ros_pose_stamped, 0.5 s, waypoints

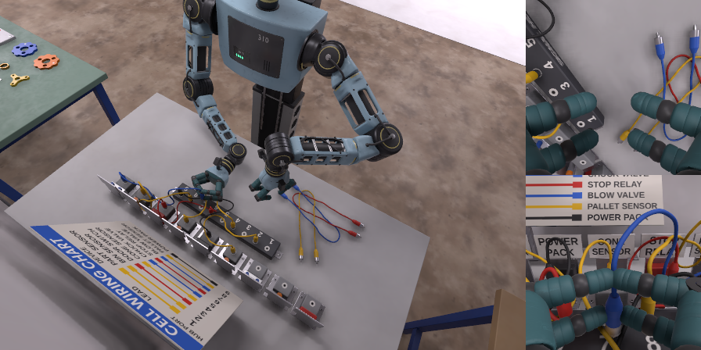R 510 47 84, 100 -1 0, -1 -100 0, 0, tips 19 -5 107, 19 5 107, -19 12 108, -19 -12 108. L 397 256 155, 0 0 -100, -86 51 0, 25, tips 19 21 110, 19 -21 109, -19 -21 109, -19 20 109. Base. Camera 807 419 930, -49 -24 -84, -52 85 6
right_pose: {position: {x: 0.5104, y: 0.0469, z: 0.0841}, orientation: {x: 0.707, y: -0.002, z: 0.707, w: 0.003}}
right_gripper: {position: 0.0000}
right_thumb: {thumb_x: 0.0186, thumb_y: -0.0054, thumb_z: 0.1069}
right_index: {index_x: 0.0186, index_y: 0.0055, index_z: 0.1067}
right_middle: {middle_x: -0.0186, middle_y: 0.0123, middle_z: 0.1075}
right_ring: {ring_x: -0.0186, ring_y: -0.0120, ring_z: 0.1077}
left_pose: {position: {x: 0.3969, y: 0.2562, z: 0.1552}, orientation: {x: 0.495, y: -0.869, z: -0.001, w: 0.001}}
left_gripper: {position: 0.0252}
left_thumb: {thumb_x: 0.0186, thumb_y: 0.0209, thumb_z: 0.1095}
left_index: {index_x: 0.0186, index_y: -0.0205, index_z: 0.1088}
left_middle: {middle_x: -0.0186, middle_y: -0.0205, middle_z: 0.1090}
left_ring: {ring_x: -0.0186, ring_y: 0.0204, ring_z: 0.1089}
base: {forward: 0.0000, left: 0.0000, turn_left: 0.000}

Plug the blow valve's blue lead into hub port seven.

right_pose: {position: {x: 0.5317, y: 0.0538, z: 0.0844}, orientation: {x: 0.707, y: -0.003, z: 0.707, w: 0.004}}
right_thumb: {thumb_x: 0.0186, thumb_y: 0.0026, thumb_z: 0.1005}
right_index: {index_x: 0.0186, index_y: -0.0071, index_z: 0.0953}
right_middle: {middle_x: -0.0186, middle_y: -0.0028, middle_z: 0.0960}
right_ring: {ring_x: -0.0186, ring_y: 0.0030, ring_z: 0.0960}
left_pose: {position: {x: 0.3970, y: 0.2562, z: 0.1551}, orientation: {x: 0.495, y: -0.869, z: -0.002, w: 0.001}}
left_gripper: {position: 0.0250}
left_thumb: {thumb_x: 0.0186, thumb_y: 0.0211, thumb_z: 0.1098}
left_index: {index_x: 0.0186, index_y: -0.0198, index_z: 0.1081}
left_ring: {ring_x: -0.0186, ring_y: 0.0206, ring_z: 0.1090}
base: {forward: -0.0001, left: 0.0001, turn_left: 0.000}
